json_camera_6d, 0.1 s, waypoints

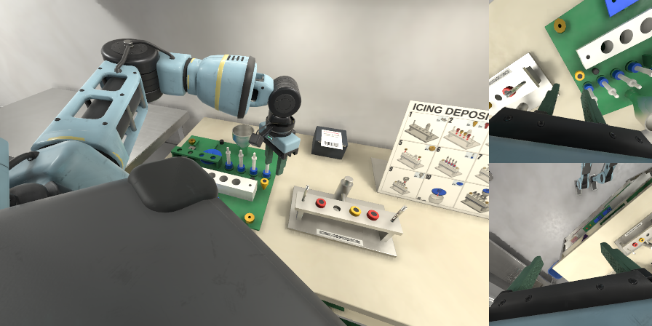R 425 162 -20, 0 73 68, -67 -51 55, 110. L 86 7 574, 0 73 68, -51 -59 63, 42. Base. Head 48 43. Camera 1409, 0 -74 -68
{"right": {"position": [0.425, 0.162, -0.020], "rotation": [-0.747, 0.450, -0.490, -0.665, -0.509, 0.546], "gripper": 0.110}, "left": {"position": [0.086, 0.007, 0.574], "rotation": [-0.861, 0.346, -0.373, -0.509, -0.587, 0.630], "gripper": 0.042}, "base": [0.000, 0.000, 0.000], "head": [0.842, 0.744]}

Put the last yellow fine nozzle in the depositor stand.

{"right": {"position": [0.425, 0.162, -0.020], "rotation": [-0.747, 0.453, -0.486, -0.665, -0.510, 0.546], "gripper": 0.110}, "left": {"position": [0.075, 0.014, 0.593], "rotation": [-0.842, 0.366, -0.396, -0.539, -0.577, 0.614], "gripper": 0.042}, "base": [0.000, 0.000, 0.000], "head": [0.841, 0.745]}
